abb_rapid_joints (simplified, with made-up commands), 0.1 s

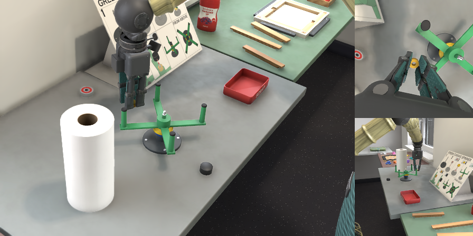R joints 128 22 50 98 -54 -66 1, 748 -34 91, -1 1 -100, -81 58 1, 19. Torso joints 400. Camera 299 802 779, 28 -74 -62, -90 -42 9
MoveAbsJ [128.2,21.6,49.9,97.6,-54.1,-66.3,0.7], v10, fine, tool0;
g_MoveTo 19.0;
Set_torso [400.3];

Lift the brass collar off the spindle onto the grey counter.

MoveAbsJ [124.7,20.5,49.0,93.5,-55.7,-64.9,-1.3], v300, fine, tool0;
g_MoveTo 13.4;
